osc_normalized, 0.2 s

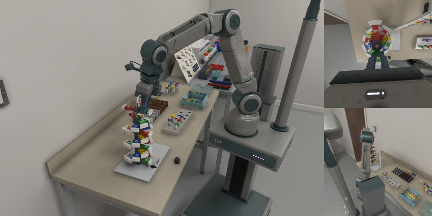R 523 -234 1078, 5 -17 -98, -96 -28 0, 14. Base. Camera 1112 292 1491, -71 -54 -46, -61 79 2

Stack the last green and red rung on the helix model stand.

[-0.004, 0.003, -0.121, 0.000, 0.000, 0.000, 1.00, 0.000, 0.000, 0.000]
